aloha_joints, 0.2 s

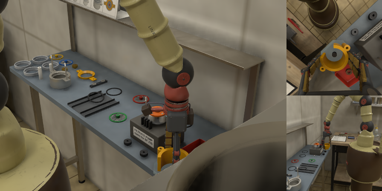R joints 45 11 41 100 0 28 16, 369 -341 49, 0 0 -100, 88 48 0, 92. Torso joints 265. Camera -467 -687 748, 78 41 -48, 47 -88 0
[0.791, 0.191, 0.709, 1.745, 0.003, 0.495, 0.278, 0.70, 0.265]

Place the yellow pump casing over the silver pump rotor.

[0.791, 0.154, 0.688, 1.761, 0.003, 0.534, 0.278, 0.66, 0.265]
